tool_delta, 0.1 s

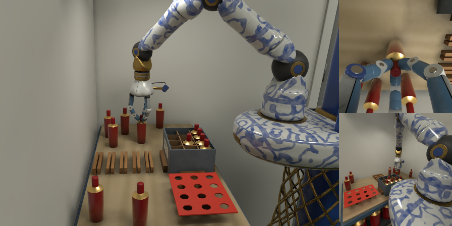R -93 364 1070, 0 100 0, -38 0 -92, 10, tips 0 -13 146, 12 7 146, -11 6 146. Base. Camera 485, 1 31 95, 100 -4 0

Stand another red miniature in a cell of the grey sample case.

R502501487500500500490t500510495i487493493m514492492
